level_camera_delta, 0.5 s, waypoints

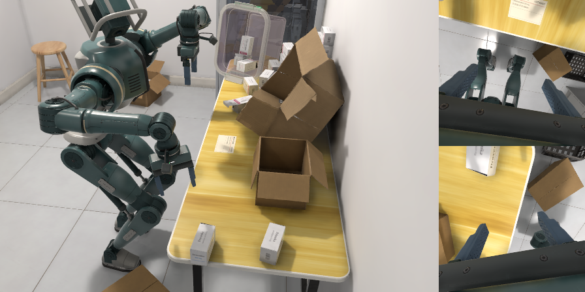R -115 733 889, 14 99 3, -95 14 -28, 84. L -100 594 1376, 0 100 0, -14 0 -99, 110. Camera 873, 1 55 83, 100 -1 0

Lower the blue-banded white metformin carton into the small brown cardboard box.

R549539448486537510492 L500500500
